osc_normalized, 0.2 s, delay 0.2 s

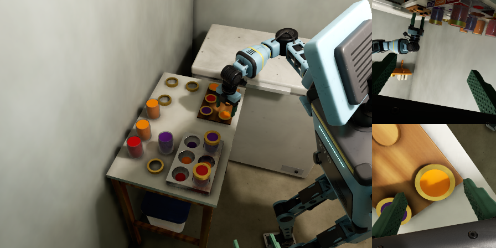R 352 -465 66, 1 -1 -100, -61 79 -1, 80. L 439 206 195, 2 -98 -20, 100 2 0, 100. Base. Camera 687 484 1054, -10 -66 -74, -99 14 1

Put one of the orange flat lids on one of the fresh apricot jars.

[0.000, 0.000, 0.000, 0.000, 0.000, 0.000, -0.45, 0.000, 0.000, 0.000, 0.000, 0.000, 0.000, -0.82, 0.000, 0.000, 0.000]
